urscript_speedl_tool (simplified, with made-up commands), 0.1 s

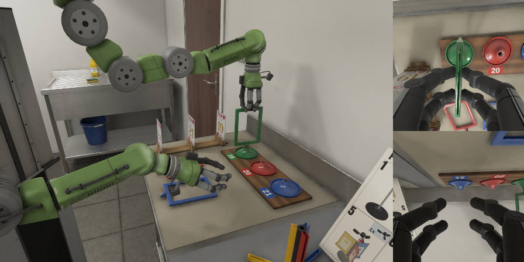R 67 421 626, 87 41 28, -31 0 95, 33, tips 18 -24 146, 18 25 146, -18 24 147, -18 -25 146. L 210 317 961, 0 100 2, 24 2 -97, 3, tips 18 9 146, 18 -9 147, -18 -9 146, -18 10 146. Base. Camera 541, -1 40 92, 100 2 0

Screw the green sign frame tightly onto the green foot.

right: speedl(in_tool([0.000, 0.000, 0.000, 0.00, 0.00, 0.00]), a=5)
right: rq_move(189)
right: set_thumb([0.000, 0.000, 0.000])
right: set_index([0.000, 0.000, 0.000])
right: set_middle([0.000, 0.000, 0.000])
right: set_ring([0.000, 0.000, 0.000])
left: speedl(in_tool([0.000, 0.000, 0.000, -0.01, 0.00, 2.14]), a=5)
left: rq_move(255)
left: set_thumb([0.000, 0.000, 0.000])
left: set_index([0.000, 0.000, 0.000])
left: set_middle([0.000, 0.000, 0.000])
left: set_ring([0.000, 0.000, 0.000])
set_base([0.000, 0.000, 0.00])
